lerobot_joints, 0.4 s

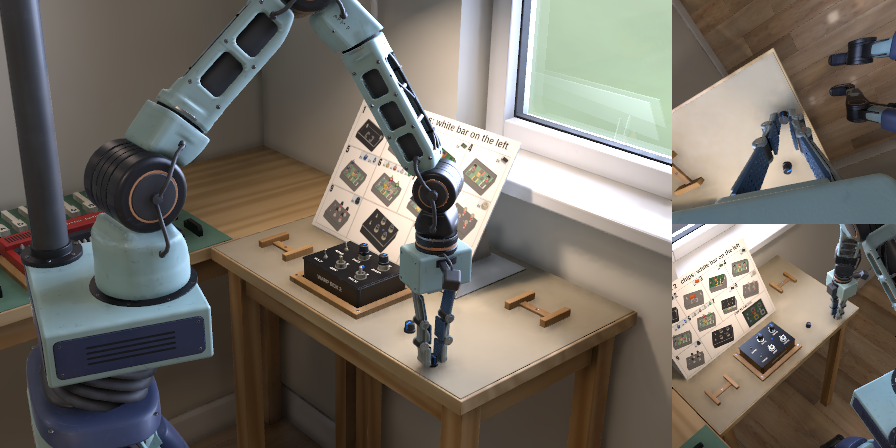R joints -17 43 -27 115 39 30 46, 465 -45 830, 1 0 -100, -100 -9 -1, 16. Torso joints 383. Base. Camera -163 -1256 1650, 33 85 -41, 93 -36 0
{"j1.pos": -16.7, "j2.pos": 43.3, "j3.pos": -27.3, "j4.pos": 115.4, "j5.pos": 39.1, "j6.pos": 30.1, "j7.pos": 45.9, "grip.pos": 12, "t1.pos": 382.5, "forward.pos": 0.0, "left.pos": 0.0, "turn_left.pos": 0.0}

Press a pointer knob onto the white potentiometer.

{"j1.pos": -20.6, "j2.pos": 34.3, "j3.pos": -31.0, "j4.pos": 116.3, "j5.pos": 29.8, "j6.pos": 36.5, "j7.pos": 42.5, "grip.pos": 0, "t1.pos": 382.6, "forward.pos": 0.1, "left.pos": 0.1, "turn_left.pos": 0.0}
